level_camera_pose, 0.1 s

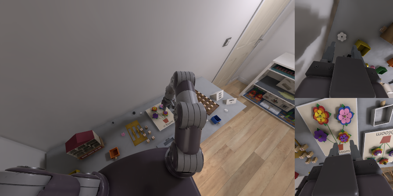R 165 755 518, 0 100 -1, 86 1 51, 38. L -557 763 5, 0 100 0, 69 0 73, 53. Base. Head -17 50. Camera 866, 0 76 64, 100 0 0
R541689380500600499586501551038 L361691251500600500569500573053 B500500500 E500500

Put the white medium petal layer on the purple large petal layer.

L361699251500600500559500581053 E501500
